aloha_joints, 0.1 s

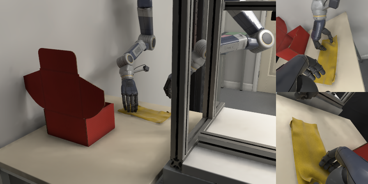R joints -28 -9 21 86 30 -48 -47, 391 -110 16, 0 0 -100, 75 66 0, 39, tips 15 21 124, 21 75 125, 4 76 125, -13 74 122, -27 76 109. L joints -90 -34 56 105 46 -52 -32, 340 93 103, 0 0 -100, -47 88 0, 39, tips 15 -20 124, 21 -74 125, 4 -74 125, -13 -75 122, -28 -76 109. Torso joints 741. Base. Camera 1452 559 549, -81 -49 -34, -51 86 -3
[-1.567, -0.588, 0.972, 1.834, 0.804, -0.914, -0.565, 0.41, 0.015, -0.020, 0.124, 0.021, -0.074, 0.125, 0.004, -0.074, 0.125, -0.013, -0.075, 0.122, -0.028, -0.076, 0.109, -0.492, -0.159, 0.360, 1.500, 0.528, -0.845, -0.822, 0.41, 0.015, 0.021, 0.124, 0.021, 0.075, 0.125, 0.004, 0.076, 0.125, -0.013, 0.074, 0.122, -0.027, 0.076, 0.109, 0.741, 0.000, 0.000, 0.000]

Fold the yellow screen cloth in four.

[-1.568, -0.588, 0.973, 1.834, 0.804, -0.915, -0.565, 0.41, 0.015, -0.020, 0.124, 0.021, -0.073, 0.125, 0.004, -0.074, 0.125, -0.013, -0.075, 0.122, -0.028, -0.077, 0.109, -0.490, -0.169, 0.362, 1.502, 0.536, -0.844, -0.830, 0.59, 0.015, 0.007, 0.124, 0.021, 0.083, 0.125, 0.004, 0.086, 0.125, -0.013, 0.084, 0.122, -0.027, 0.086, 0.109, 0.741, 0.000, 0.000, 0.000]
